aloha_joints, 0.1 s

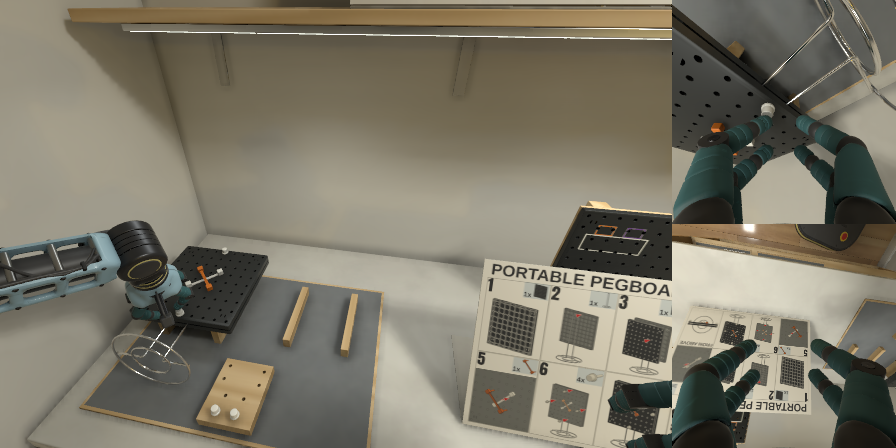R joints 137 74 -114 138 -80 81 134, 382 -213 1155, 32 11 -94, -32 95 0, 55, tips 19 -36 131, 19 35 131, -19 36 131, -19 -36 131. L joints 31 96 -46 114 61 -70 -5, 425 516 992, 25 36 -90, -83 56 -1, 24, tips 19 20 131, 19 -20 130, -19 -20 131, -19 20 131. Torso joints 768. Base. Head 21 34. Camera 134 32 1486, 77 30 -57, 36 -93 0
[0.536, 1.671, -0.798, 1.986, 1.069, -1.214, -0.090, 0.21, 0.019, 0.020, 0.131, 0.019, -0.020, 0.130, -0.019, -0.020, 0.131, -0.019, 0.020, 0.131, 2.390, 1.291, -1.985, 2.407, -1.389, 1.418, 2.341, 0.49, 0.019, -0.036, 0.131, 0.019, 0.035, 0.131, -0.019, 0.036, 0.131, -0.019, -0.036, 0.131, 0.768, 0.000, 0.000, 0.000, 0.370, 0.599]

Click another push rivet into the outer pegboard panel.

[0.519, 1.652, -0.814, 1.970, 1.044, -1.196, -0.080, 0.21, 0.019, 0.021, 0.131, 0.019, -0.020, 0.131, -0.019, -0.019, 0.131, -0.019, 0.020, 0.131, 2.388, 1.283, -1.985, 2.403, -1.388, 1.416, 2.344, 0.50, 0.019, -0.036, 0.131, 0.019, 0.036, 0.131, -0.019, 0.035, 0.131, -0.019, -0.035, 0.131, 0.767, 0.000, 0.000, 0.000, 0.368, 0.600]
